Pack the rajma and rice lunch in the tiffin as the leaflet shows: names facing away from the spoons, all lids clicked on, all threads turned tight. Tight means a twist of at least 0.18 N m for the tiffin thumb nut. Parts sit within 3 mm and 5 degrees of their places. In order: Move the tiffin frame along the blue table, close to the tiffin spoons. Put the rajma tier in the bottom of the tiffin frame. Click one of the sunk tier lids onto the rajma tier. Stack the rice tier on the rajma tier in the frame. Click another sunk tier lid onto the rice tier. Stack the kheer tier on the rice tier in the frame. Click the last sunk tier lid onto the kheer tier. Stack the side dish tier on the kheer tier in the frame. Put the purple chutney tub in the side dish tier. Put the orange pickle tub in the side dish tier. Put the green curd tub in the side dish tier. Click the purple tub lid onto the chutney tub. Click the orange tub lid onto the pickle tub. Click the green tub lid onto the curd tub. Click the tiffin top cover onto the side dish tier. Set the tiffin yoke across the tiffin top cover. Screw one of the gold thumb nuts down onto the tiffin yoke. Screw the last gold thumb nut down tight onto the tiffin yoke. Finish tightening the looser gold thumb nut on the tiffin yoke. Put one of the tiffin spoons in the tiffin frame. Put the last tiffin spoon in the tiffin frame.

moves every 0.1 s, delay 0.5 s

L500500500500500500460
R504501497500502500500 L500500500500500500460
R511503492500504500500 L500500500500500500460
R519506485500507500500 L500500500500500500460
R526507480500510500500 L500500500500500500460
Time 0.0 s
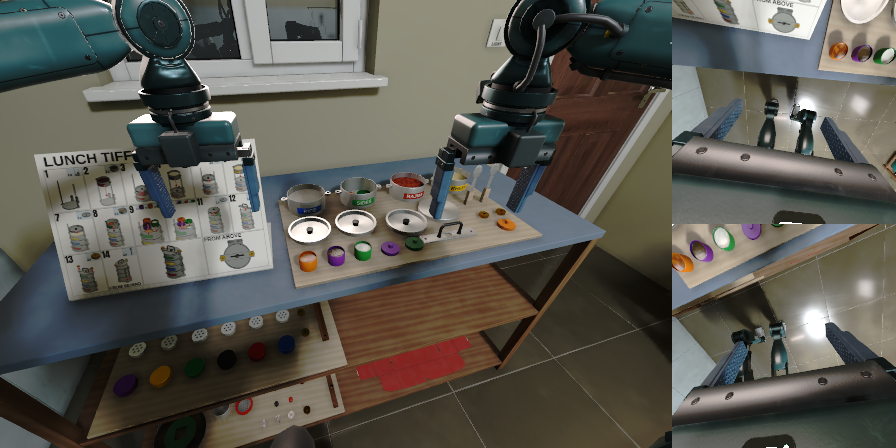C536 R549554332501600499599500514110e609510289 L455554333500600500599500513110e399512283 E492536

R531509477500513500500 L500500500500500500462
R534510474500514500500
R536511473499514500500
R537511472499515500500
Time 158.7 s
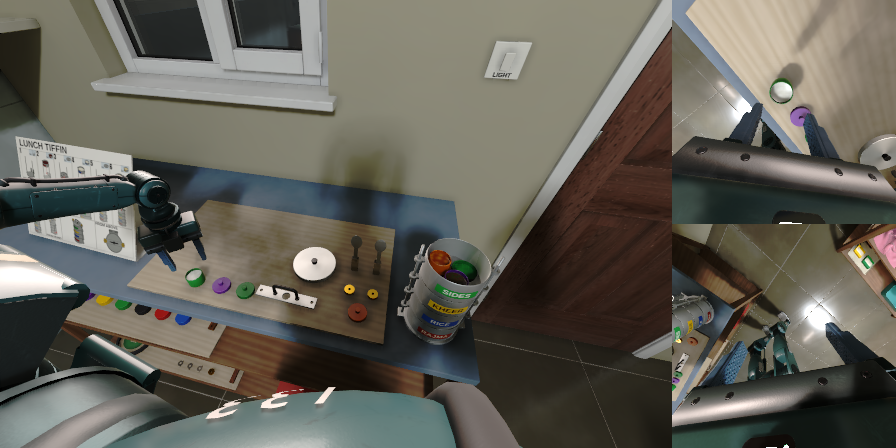C543 R611562251499600499563500422110e627540186 L408633356500600500587500549058e381543295 E523543

hold
hold
hold
hold
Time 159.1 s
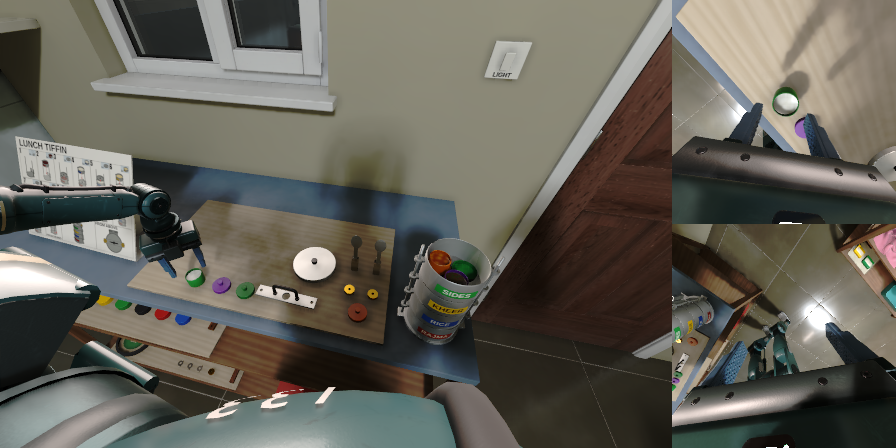C543 R611562251499600499563500422110e627540186 L407638356500600500587500548058e382543296 E523543

L500506500
L501512501
L501515501e505501510
L501513501501500500500e505500509
L500511501
L500510500
L500507500
hold
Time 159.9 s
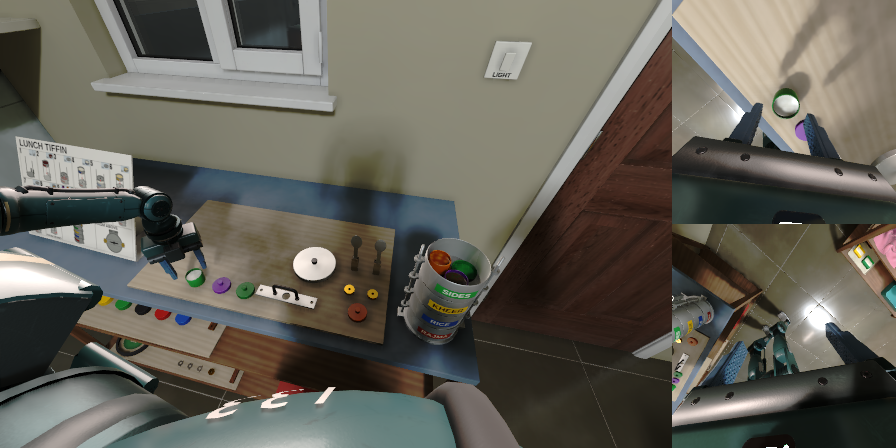C543 R611562251499600499563500422110e627540186 L407641356500600500587500548058e383544299 E523543

hold
L500499500500500500460
L500500500500500500460
L500500500500500500460
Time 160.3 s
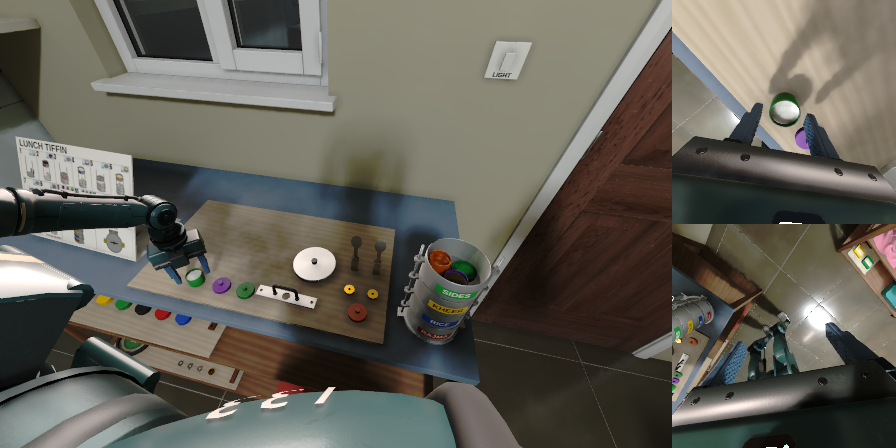C543 R611562251499600499563500422110e627540186 L407646356500600501587499549058e385544301 E523543

L500500500500500500460
L500500500500500500460
L500500500500500500490
L500500500500500500490
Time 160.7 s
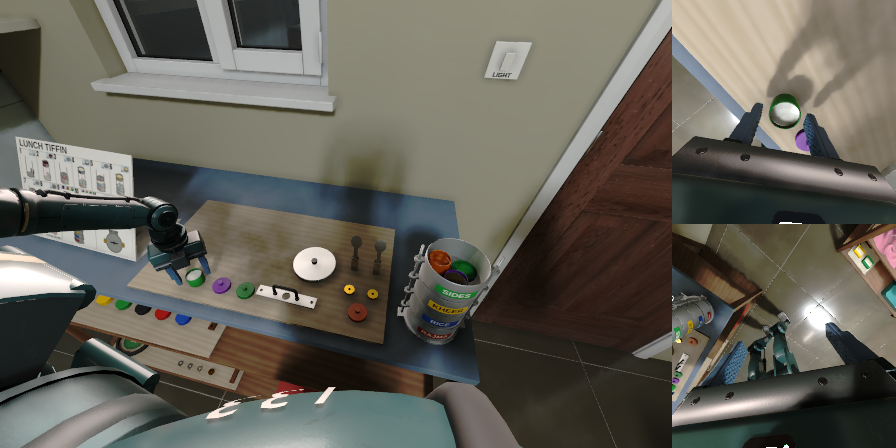C543 R611562251499600499563500422110e627540186 L407646356500600501587499549049e385544301 E523543

L500500500500500500490
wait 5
L500489500
L500477500
L500464500
L501456499
L501449499
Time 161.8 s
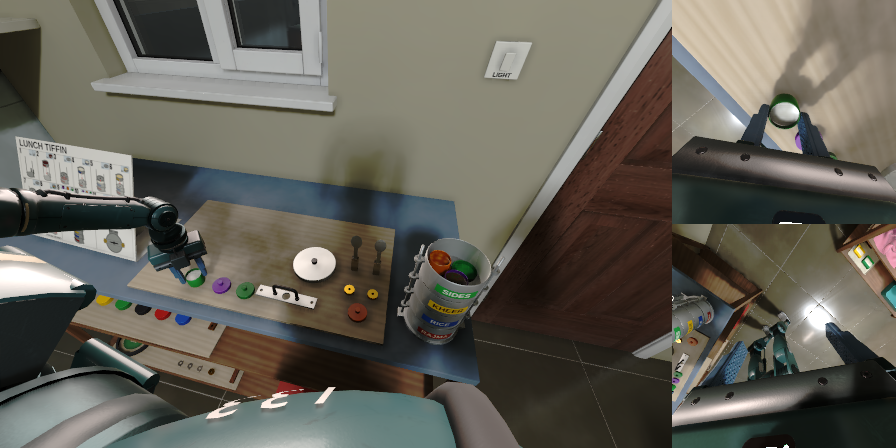C543 R611562251499600499563500422110e627540186 L407646356500600501587499549041e385544301 E523543

L500446500
L500445500499500500500
L500445500
L500445500
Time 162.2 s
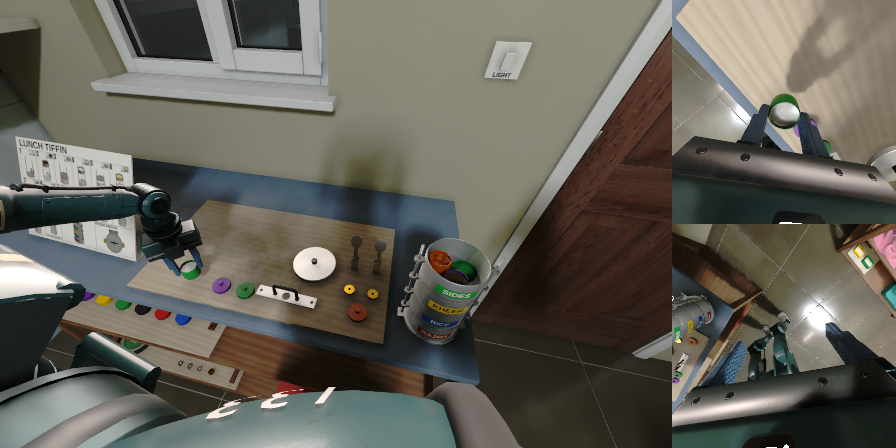C543 R611562251499600499563500422110e627540186 L407632356500600501587499548041e380542294 E523543

L501446499
L504446499499501500500
L510449498499503500500
L526461497500509500500
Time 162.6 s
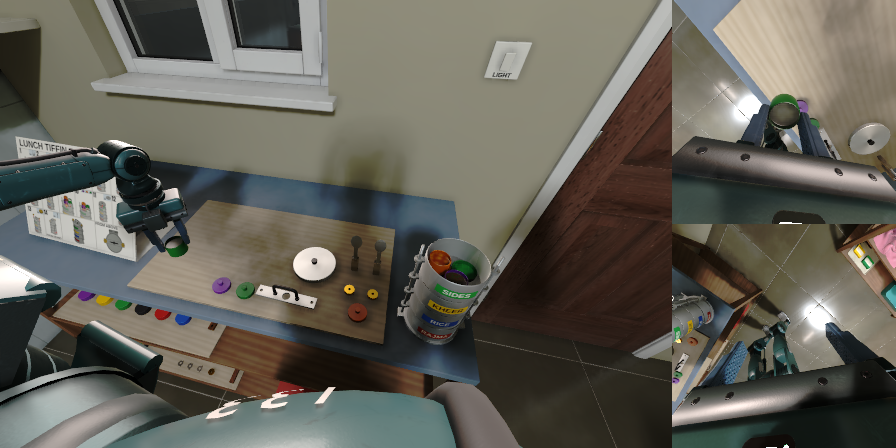C543 R611562251499600499563500422110e627540186 L407609356500600501587499548041e377541287 E523543

L541475494500514500500
L551489493500516500500
L554497493500517500500
Re500500501 L554501492499518500500e514491525
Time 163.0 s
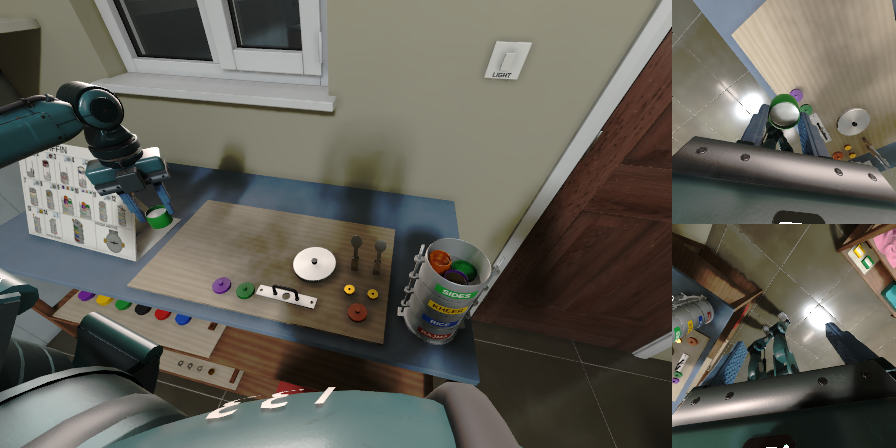C543 R611562251499600499563500422110e627540186 L409586355500600501588500547041e377540287 E523543

L555500492499518500500e517490526
L555499492500517499500e520487527
L555500492500517499500e524488529
L554500492500518499500e526490529
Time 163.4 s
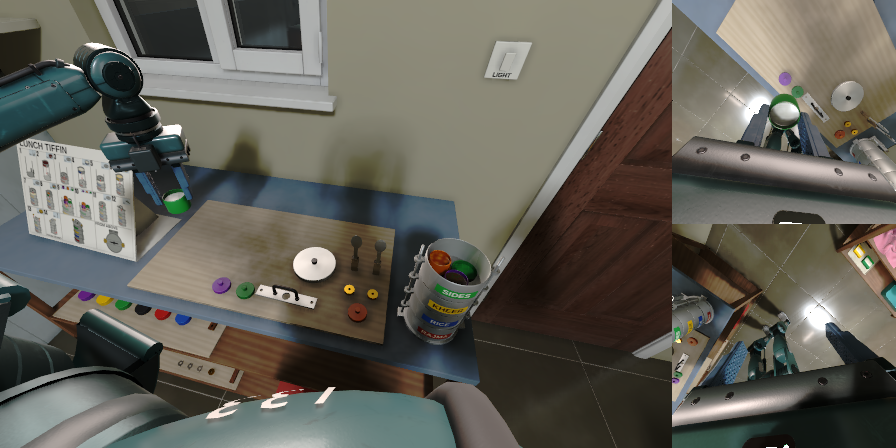C543 R611562251499600499563500422110e627540186 L428580353500600501597500526041e381538295 E523543

L554501492500518500500
L554500492500517500500
L555500492500517500500
L555500493500518499500
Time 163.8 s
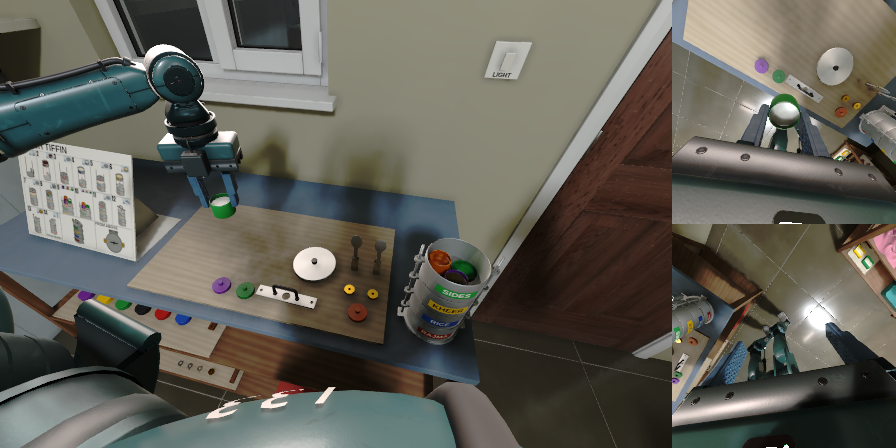C543 R611562251500600499563500422110e627541186 L452579349500600501600500501041e389533307 E523543

L555500493500518499500e543490524
L554500492500518500500
L554499492500517500500
L554500492500517500500
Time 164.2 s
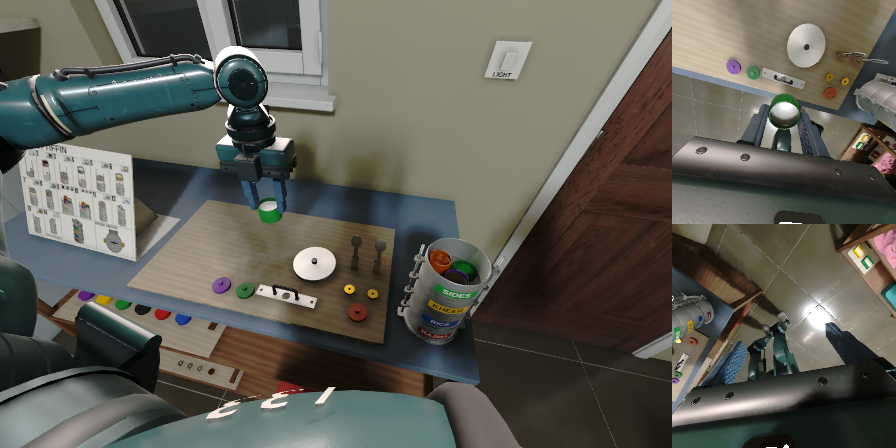C543 R611562251500600499563500422110e627540186 L475580346499600500597501475041e404530320 E523543

L554500492500518499500
L554500492500518499500e550496508
L554500492501518499500
L555499492501517500500
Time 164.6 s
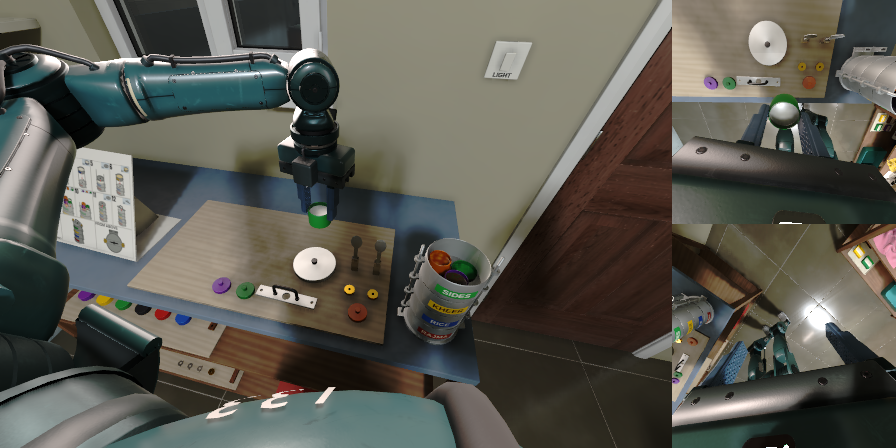C543 R611562251500600499563500422110e627540186 L498580342499600500587501450041e424527330 E523543

L555500492500517500500
L554500492500518499500
L553500492500518499500
L554500492501518499500e553501485
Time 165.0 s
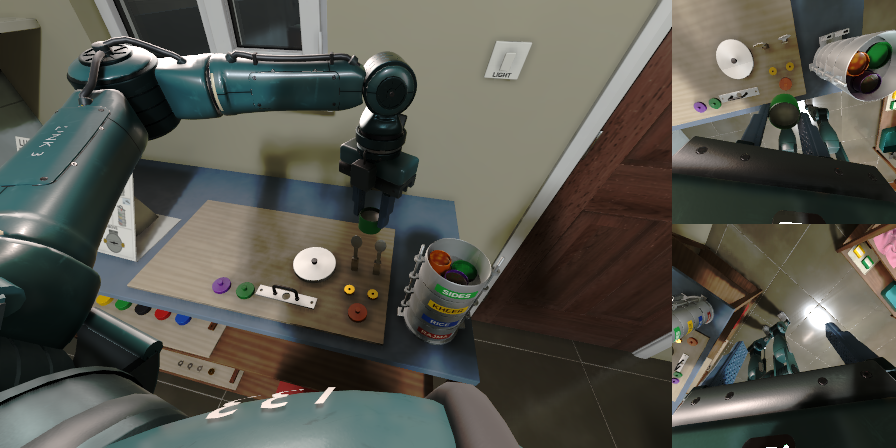C543 R611562251500600499563500422110e627540186 L521580339500600500571500429041e446525333 E523543

L552502493501517500500e552502481
L542512495501513500500e543507482
L529523496500509499500
L514526499500505499500
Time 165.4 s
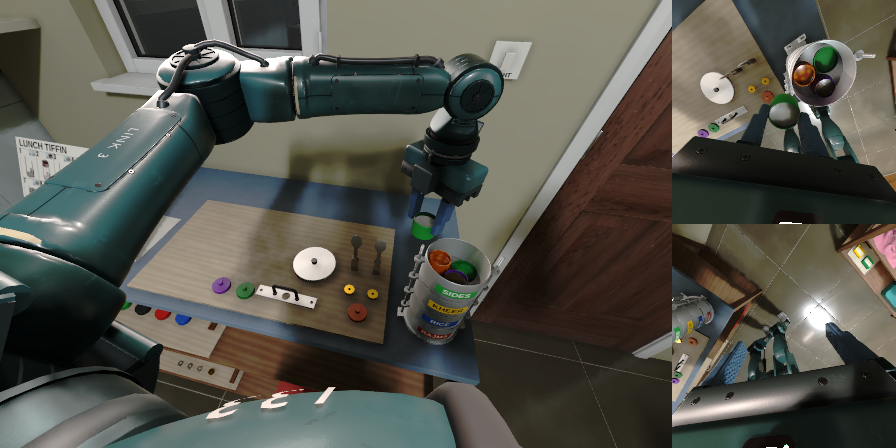C543 R611562251500600499563500422110e627540186 L544580335500600500550500414041e469527331 E523543

L504521501
L500512501
hold
hold
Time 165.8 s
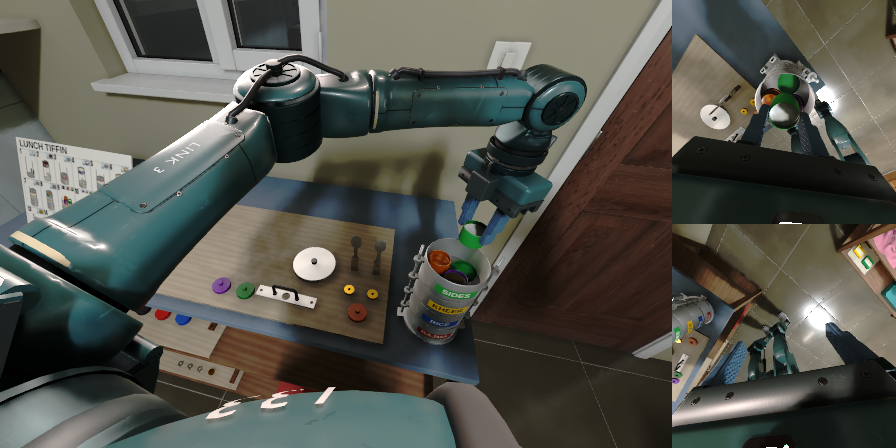C543 R611562251499600499563500422110e627540186 L562584332499600500532500405041e487530324 E523543

L499500501
hold
hold
hold
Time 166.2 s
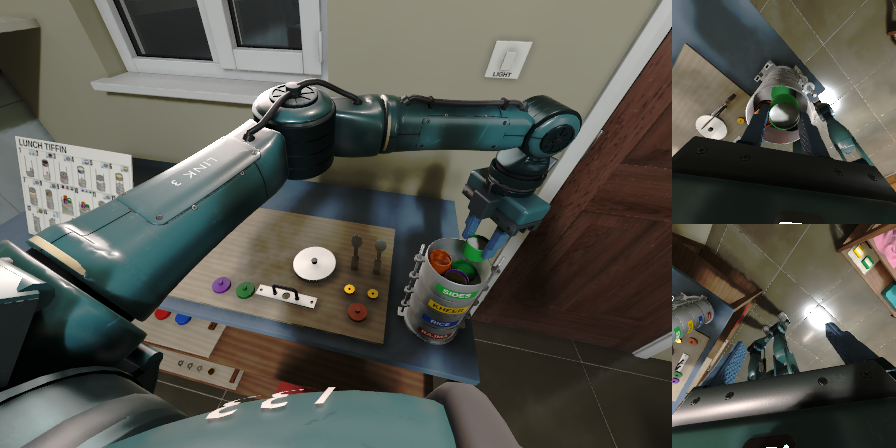C543 R611562251499600499563500422110e627540186 L563590332500600500531500405041e488533324 E523543

L500510500
L500521501
L500527501
L500526501
L500520500
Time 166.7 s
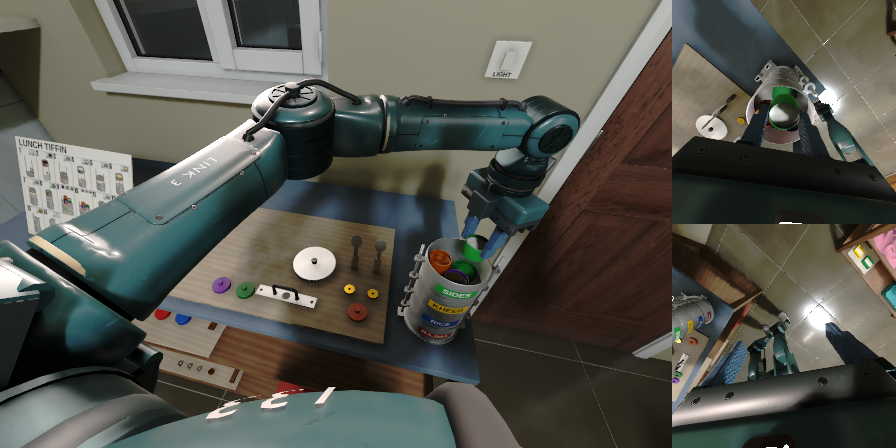C543 R611562251499600499563500422110e627540186 L563590333500600500531500405041e488533324 E523543

L500513500
L500509500e501500500
L500507500e502500499
L500504500
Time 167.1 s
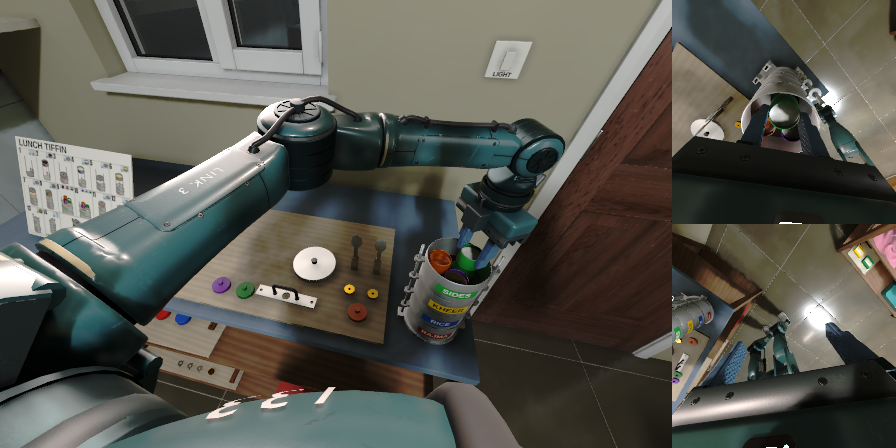C543 R611562251499600499563500422110e627540186 L563600333500600500531500405041e488539324 E523543

hold
hold
hold
L500503500500500501510
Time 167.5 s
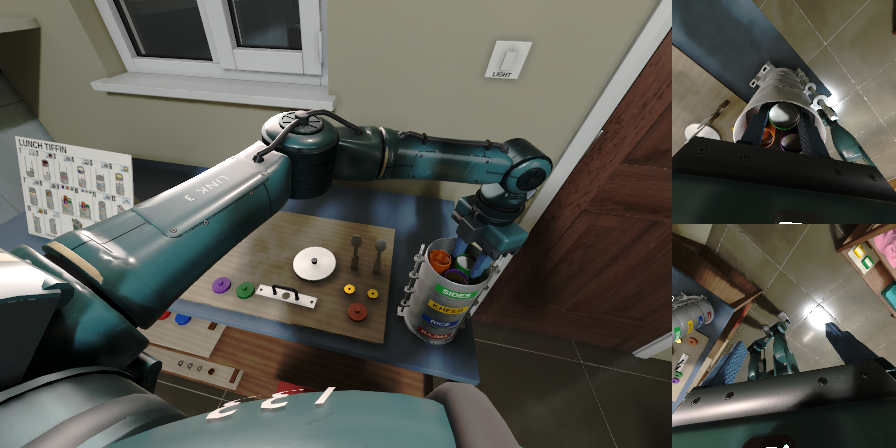C543 R612562251499600499563500422110e627541186 L563605333500600500531500405041e489540324 E523543

L500503500500500500506
hold
hold
L500493500
L500484500
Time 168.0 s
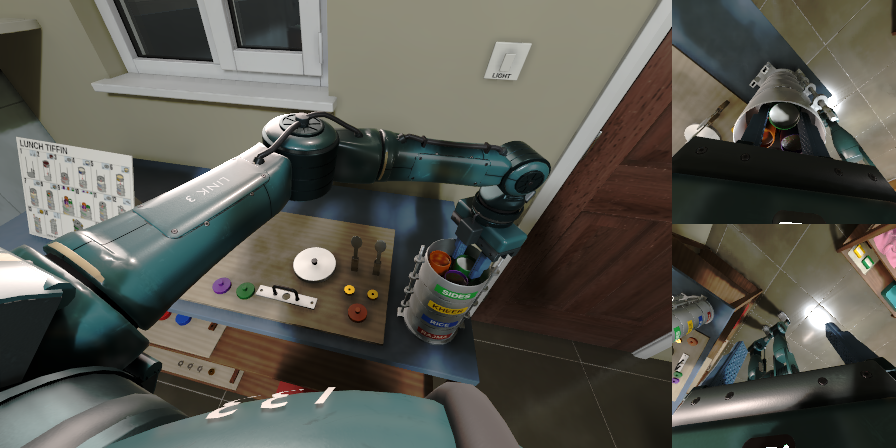C543 R612562251499600499563500422110e627541186 L563605333501600501531500405041e489541324 E523543

L500472500
L500463499
L492461501500498501483
L479466503500494501500e478480509
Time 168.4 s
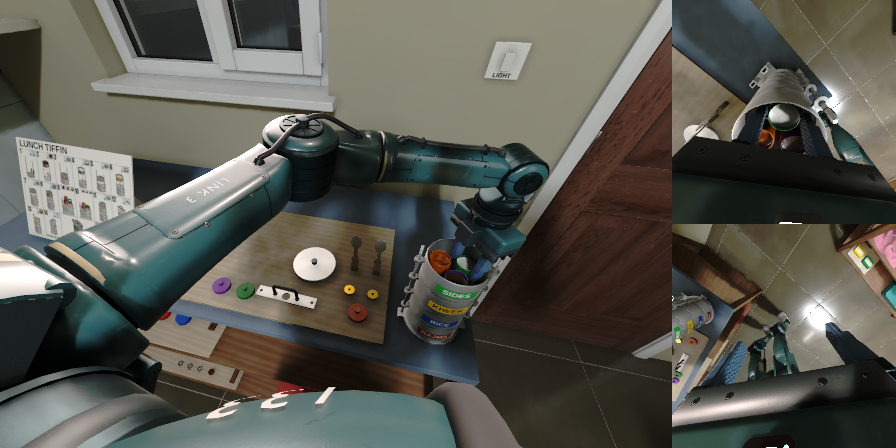C543 R612562251499600499563500422110e627541186 L563606333501600500531500405047e489541324 E523543

L465477505499490500500e465482515
L454489506499487500500
L448498507500485500500
L447501507500484500500
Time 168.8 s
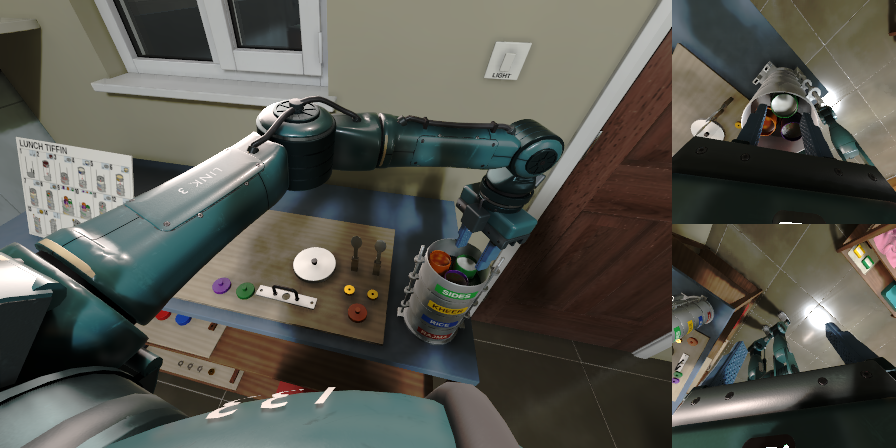C543 R611562251499600499563500422110e627541186 L563593333501600501531500405047e487534325 E523543

L447503508499484500500
L447506508499484500500e447498505
L447510507500484501500e450501502
L448512507500484501500e452505499
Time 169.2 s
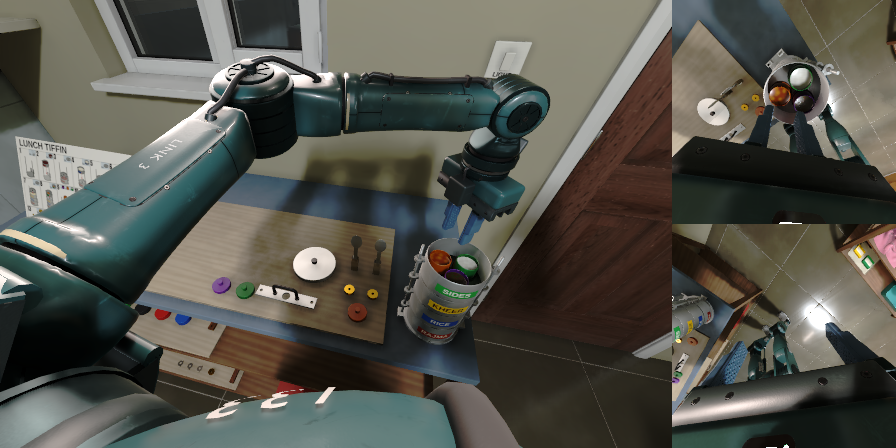C543 R611562251499600499563500422110e627540186 L547585335500600500545500411030e469529331 E523543

L449516507499484501500e452508496
L449519507499484500500e451508492
L450521507500484500500
L452521507500484500500
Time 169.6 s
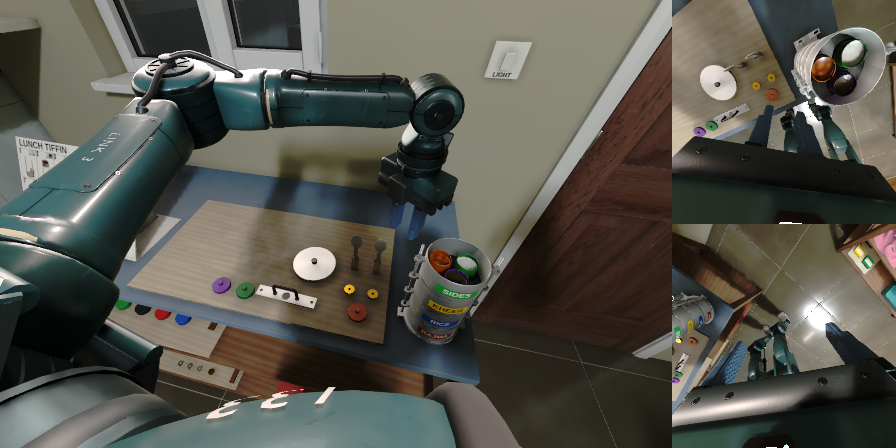C543 R612562251499600499563500422110e627540186 L525586338501600501565500424030e446529334 E523543

L452522507500484501500
L451523506500485501500
L451522506500485500500
L452522507500484500500
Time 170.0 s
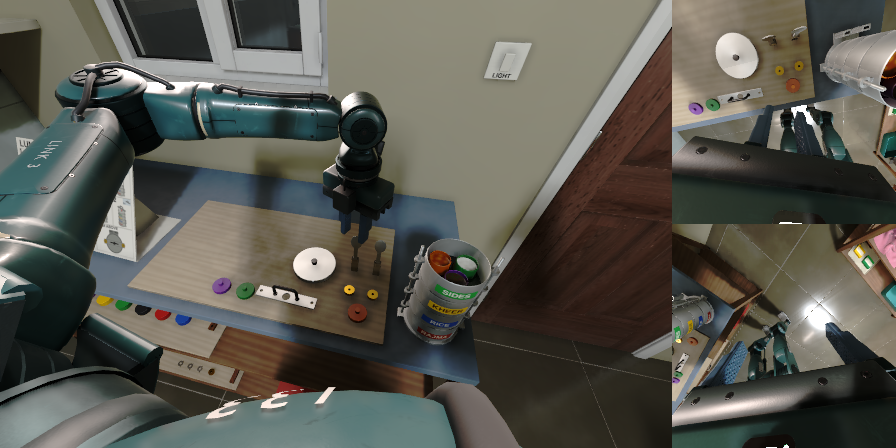C543 R611562251499600499563500422110e627541186 L503593341501600500581500441030e426532331 E523543

L452522507500484500500e467506476
L451523507500484501500e470504476
L452522507500485500500
L452522507500485500500
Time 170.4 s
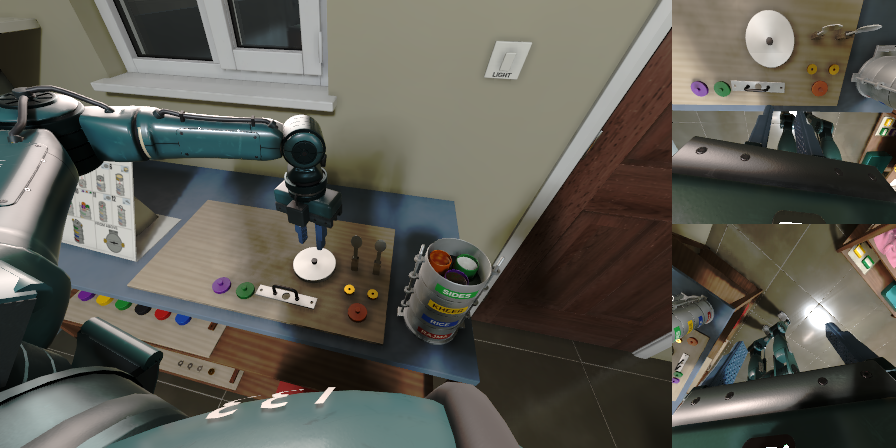C543 R611562251499600499563500422110e627541186 L482603344500600500592500461030e408538323 E523543

L451522506500484500500
L452522506500484500500
L452524507500485500500
L454526507500486501500
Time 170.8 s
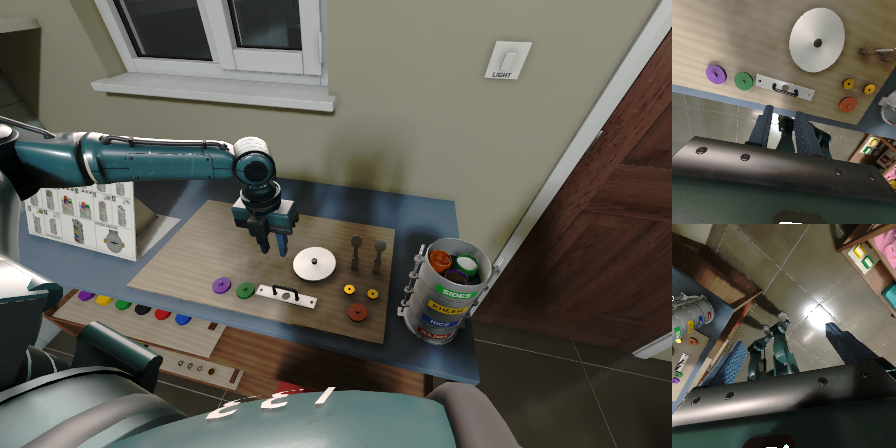C543 R611562251499600499563500422110e627541186 L462612347500600500599500484030e395540313 E523543

L460530505500487501500
L470533504500490500500
L481531503500494500500
L491525502501497500500
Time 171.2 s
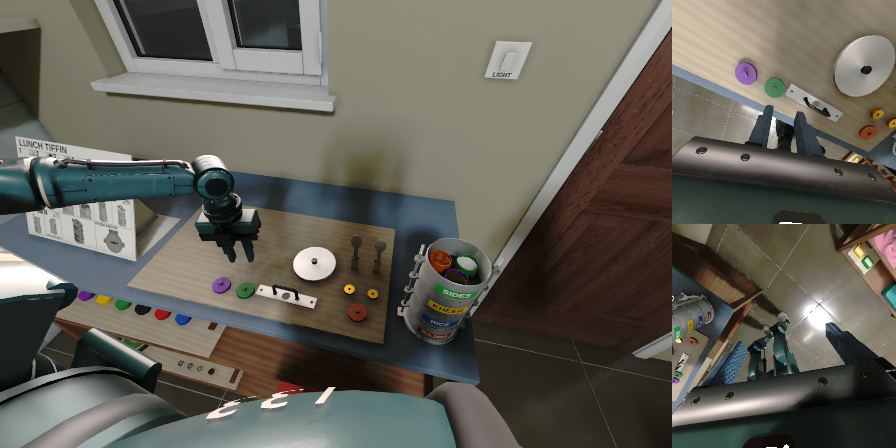C543 R612562251499600499563500422110e627541186 L442622350501600500600499507030e386542303 E523543

L497517501
L499507500
L500501500500500500500
hold
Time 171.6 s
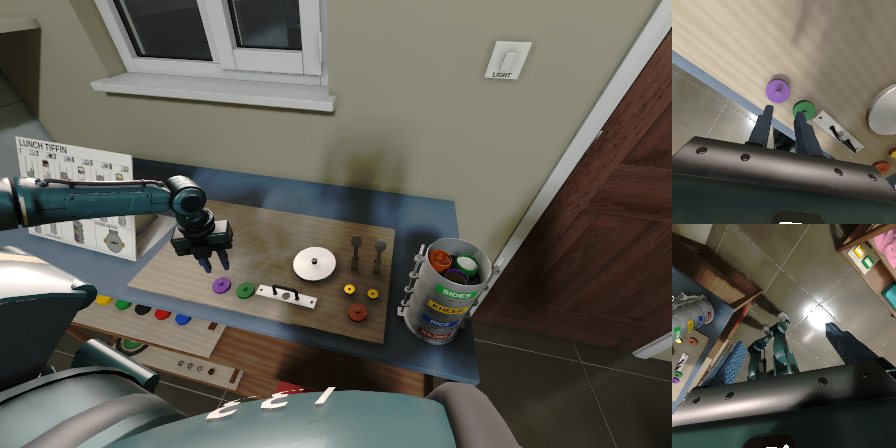C543 R612562251499600499563500422110e627540186 L426635352501600500597500524030e385544301 E523543

hold
hold
hold
hold
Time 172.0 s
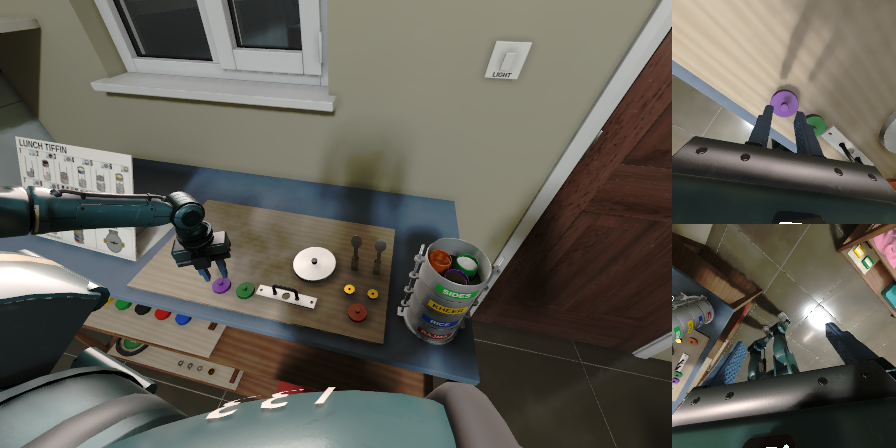C543 R611562251499600499563500422110e627540186 L425641352500600501597499525030e385545302 E523543

L501506500
L501511500
L500514500
L500514501e506501508
L500512500
L500509501
L500506499
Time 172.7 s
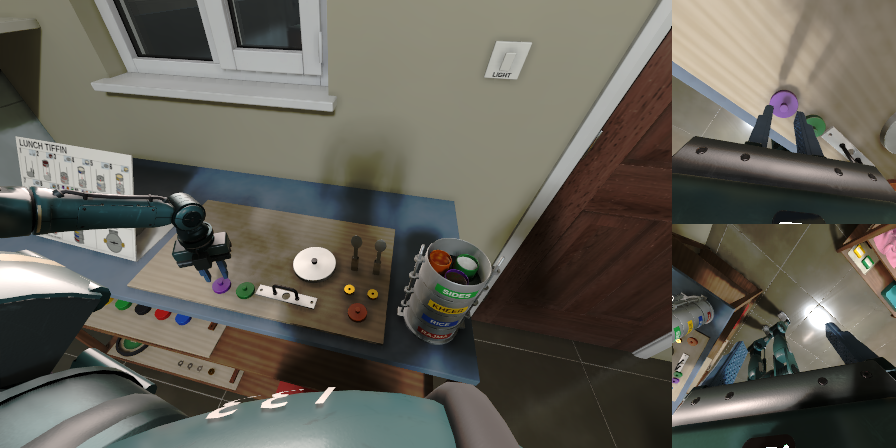C543 R611562251499600499563500422110e627540186 L425642352501600500597499525030e386545302 E523543

hold
hold
L500500500500500500470
hold
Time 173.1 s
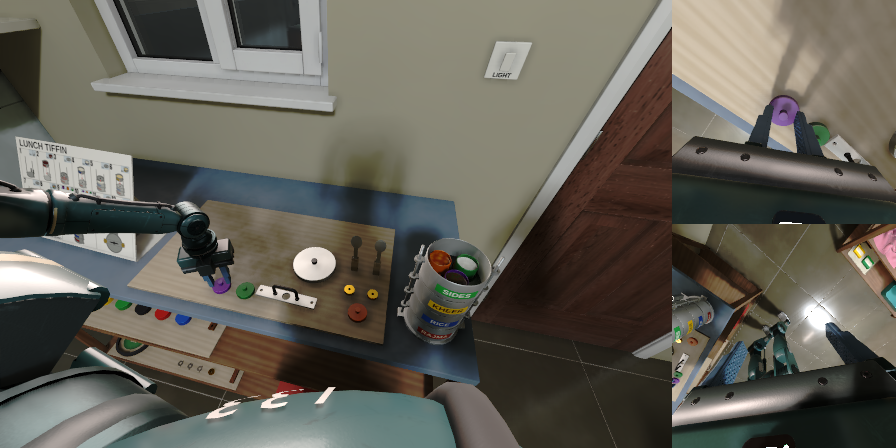C543 R611562251499600499563500422110e627541186 L425648353500600500597499525030e388547305 E523543

hold
hold
hold
hold
hold
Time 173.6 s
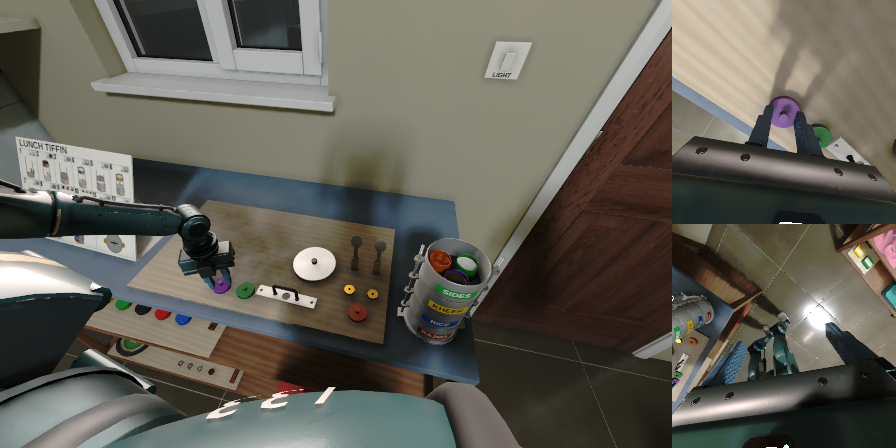C543 R611562251499600499563500422110e627541186 L425649352501600500597499525021e388547305 E523543

hold
L500490500
L500478500
L500464500
L500455500
L500449500
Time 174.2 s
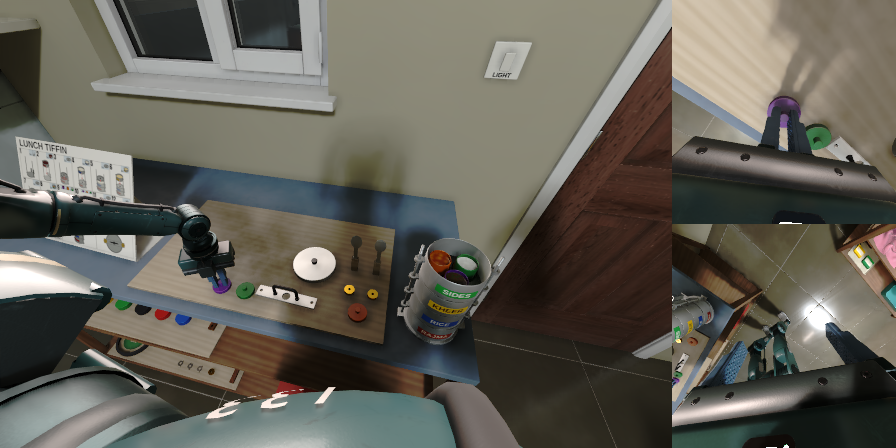C543 R611562251499600499563500422110e627541186 L425649353500600500597499525012e388547305 E523543

L501447499
L501445499
L500445500
L500446500
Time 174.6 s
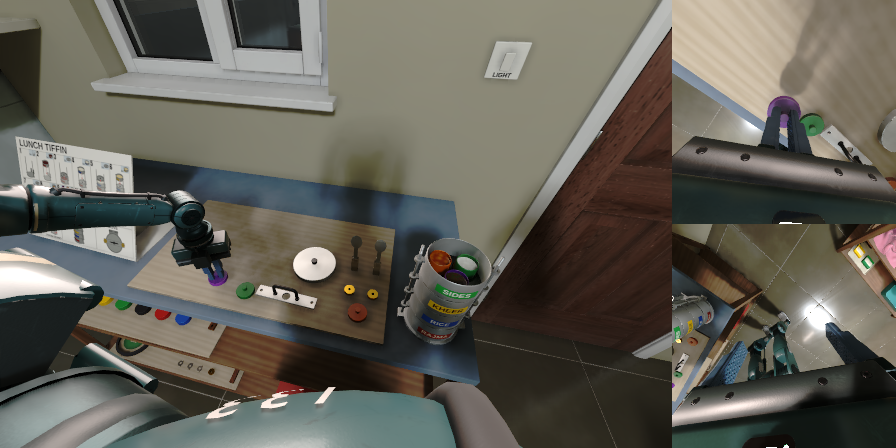C543 R611562251499600499563500422110e627541186 L425635353501600501597499525012e384544300 E523543

L501446500499500500500
L504446499
L510449498499501500500
L525461495499503500500
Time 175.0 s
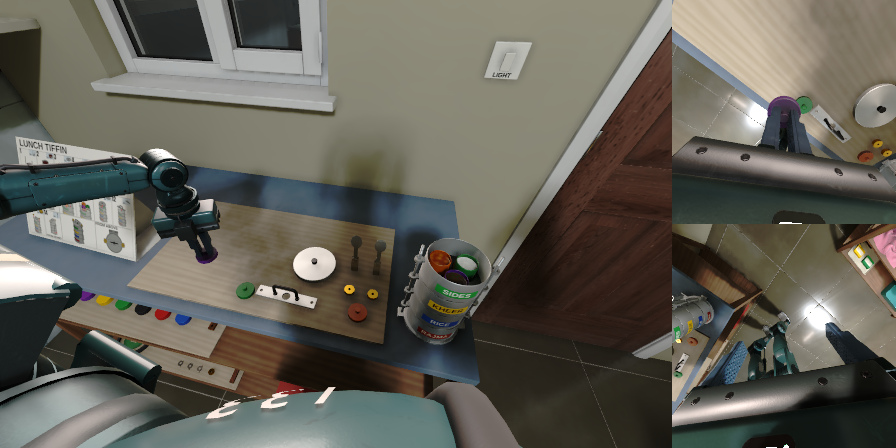C543 R611562251499600499563500422110e627541186 L425612352501600501597499525012e380541293 E523543

L540475492500504500500
Re501500500 L551488490500505500500e516491526
L554496489500506500500e520490528
L554500488500506500500e524489530
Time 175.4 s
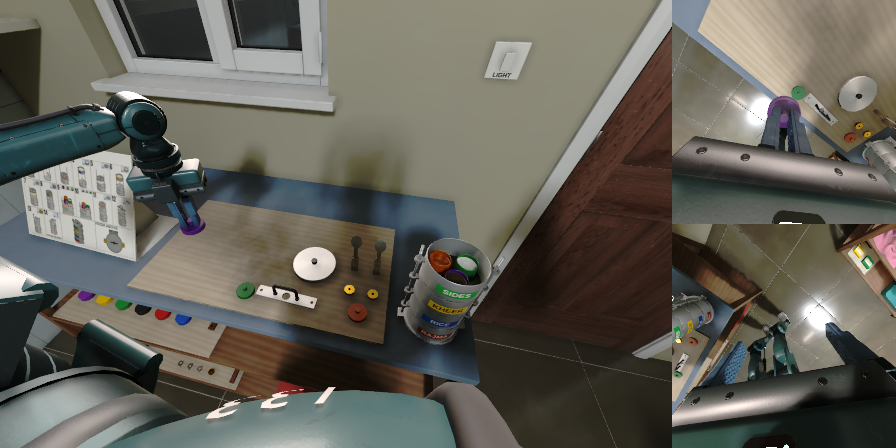C543 R612562251499600499563500422110e627541186 L427589352501600500597499525012e380539293 E523543

L554501488500506500500e525493530
L554500488499505499500e530492531
L554501488499505499500
L554500489500506500500
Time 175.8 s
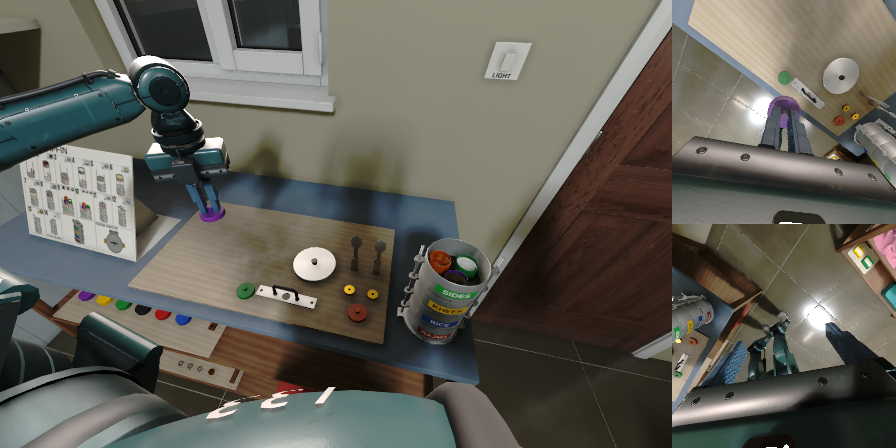C543 R612562251500600499563500422110e627541186 L446582348500600500598500518012e386536303 E523543

L554500488500506500500
L554500488500505499500
L553500488500505499500e544492522
L553500489500506499500e547491519
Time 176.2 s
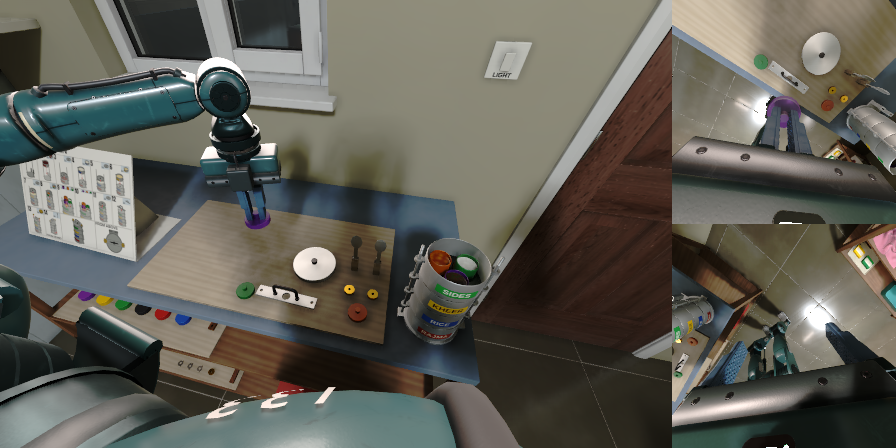C543 R612562251500600499563500422110e627541186 L469582343500600500599500510012e399533316 E523543

L554500489500506500500
L554500488500506500500
L554500488500506499500
L553500488500505499500
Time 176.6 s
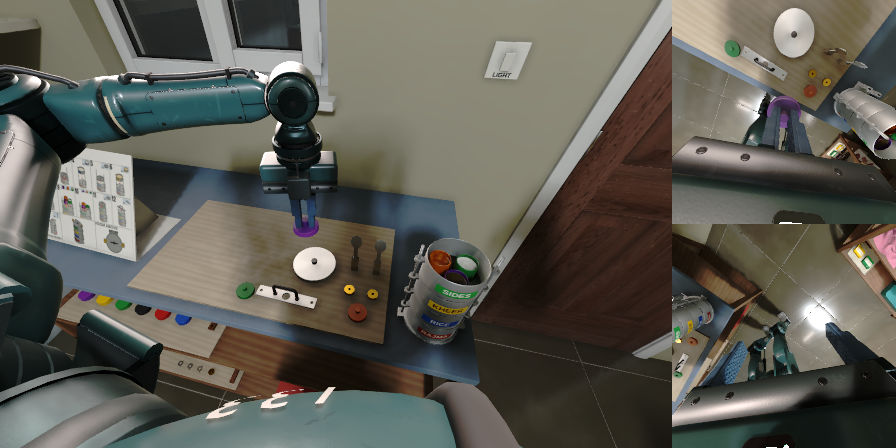C543 R612562251500600499563500422110e627541186 L492582337500600500600500502012e417530327 E523543

L553500488501505499500
L554500489501506499500e552498498
L553500489500506500500e552498494
L553501488500506500500e552500490
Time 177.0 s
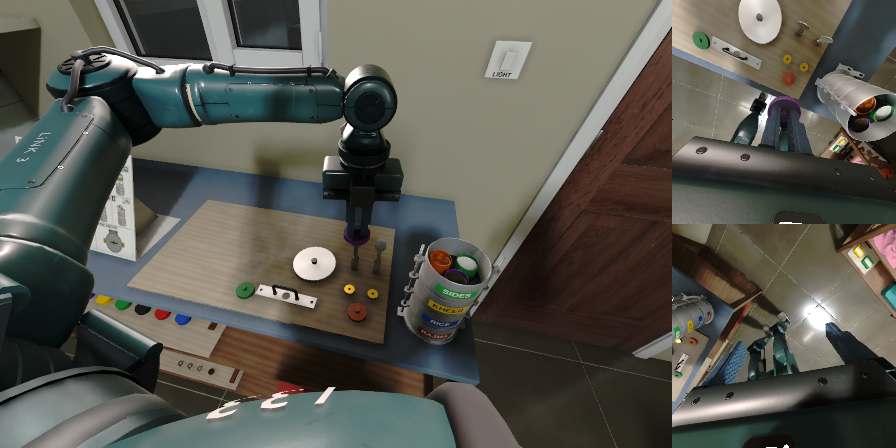C543 R611562251500600499563500422110e627541186 L515582333499600500600501493012e439528333 E523543

L551503489500505499500e550502487
L540514492500504499500
L526526495
L512529498501501499500
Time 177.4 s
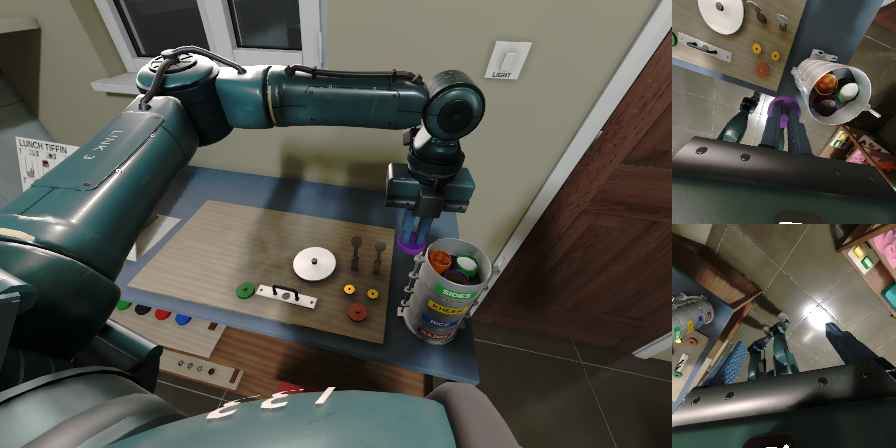C543 R612562251500600499563500422110e627541186 L537583328499600500599501485012e462528333 E523543

L503523500
L499512501
hold
hold
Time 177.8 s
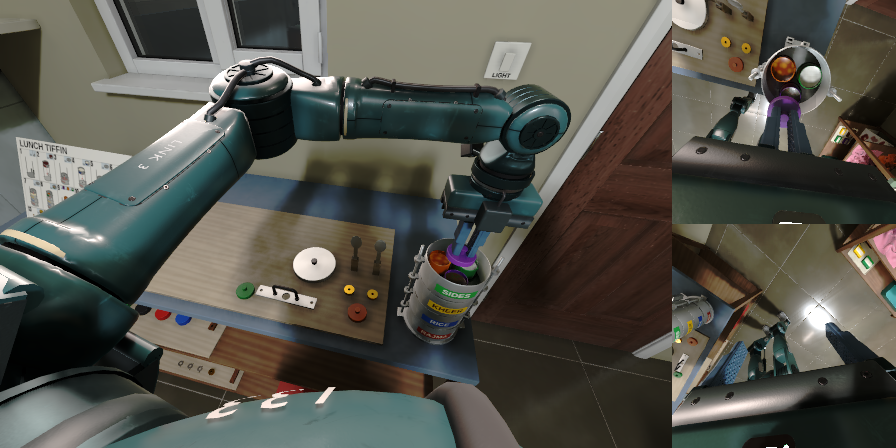C543 R611562251500600499563500422110e627541186 L554588324499600499598500479012e479531328 E523543

L500500500
hold
hold
hold
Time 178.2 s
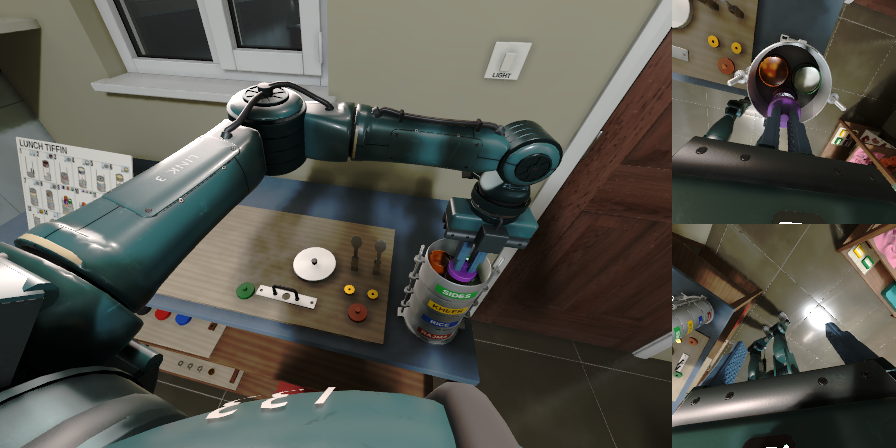C543 R612562251499600499563500422110e627541186 L555594324500600500598500479012e480535328 E523543

L500507500500501501500
L500514500
L500516500
L500512500
L500510499
L500510499
L500510500
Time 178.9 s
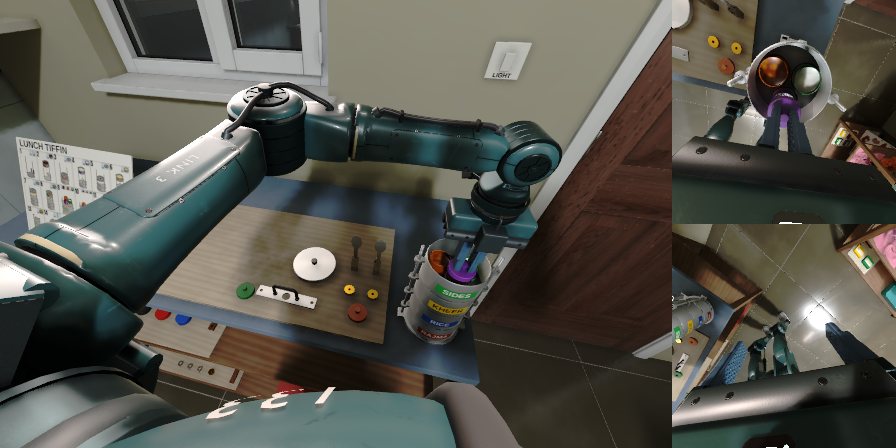C543 R612562251499600499563500422110e627541186 L555596324499600500598501478012e481536328 E523543

L500511501
L500511501
hold
hold
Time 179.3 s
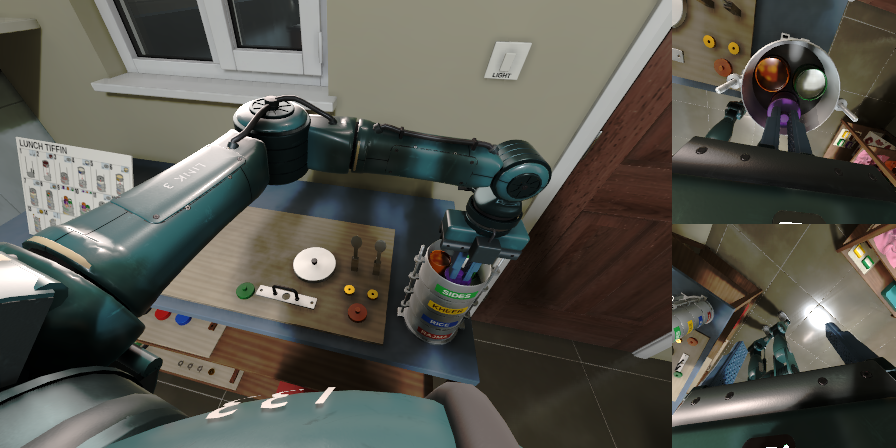C543 R612562251499600499563500422110e627541186 L555602323500600500598500478012e481539328 E523543

L499506500
L499502500499500500512
hold
L500502500
